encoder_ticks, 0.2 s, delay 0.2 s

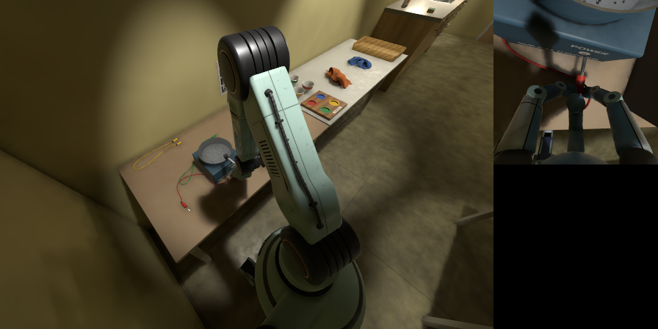R joints 15 36 137 3 -23 90, 381 -126 50, 37 -15 -92, -31 -95 3, 14, tips 0 -7 139, 3 17 146, 18 -10 95. Torso joints 281. Base. Camera 25 160 772, 42 -40 -82, -68 -73 0
2221,2455,3602,2083,1785,3073,14,0,-7,139,3,17,146,18,-10,95,281,0,0,2048

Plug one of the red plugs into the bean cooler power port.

2242,2472,3636,2001,1674,3102,0,0,2,133,1,3,142,18,-10,96,281,0,0,2048
